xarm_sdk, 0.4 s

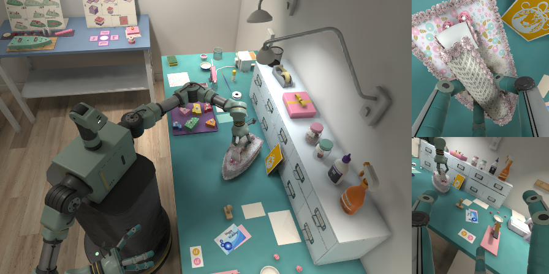R 400 -216 275, 57 82 -7, 81 -58 -12, 142, tips 0 -82 147, 71 41 147, -71 41 147. L 498 516 122, 22 -2 -97, 97 -5 22, 11, tips 0 20 145, 4 -6 140, -9 -9 143. Base. Camera 717 -453 1304, -27 59 -76, 90 44 3
right.set_servo_cartesian([400.4, -216.0, 275.2, -120.8, -82.0, -4.5])
right.set_gripper_position(850)
right.move_thumb(0.0, -81.8, 146.7)
right.move_index(70.7, 40.8, 146.7)
right.move_middle(-70.7, 40.8, 146.7)
left.set_servo_cartesian([498.1, 516.0, 122.4, 167.1, 0.3, 86.7])
left.set_gripper_position(66)
left.move_thumb(0.0, 20.0, 145.0)
left.move_index(3.9, -6.5, 140.0)
left.move_middle(-8.8, -9.5, 143.1)
base.move(0.0, 0.0, 0.0)

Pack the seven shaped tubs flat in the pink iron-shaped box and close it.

right.set_servo_cartesian([400.3, -216.0, 275.2, -120.5, -82.1, -4.8])
left.set_servo_cartesian([498.8, 515.9, 138.1, 166.7, 0.7, 87.3])
left.set_gripper_position(39)
left.move_thumb(0.0, -3.9, 131.2)
left.move_index(-7.8, 8.8, 130.6)
left.move_middle(12.7, 12.3, 124.0)
base.move(0.1, -0.1, 0.0)
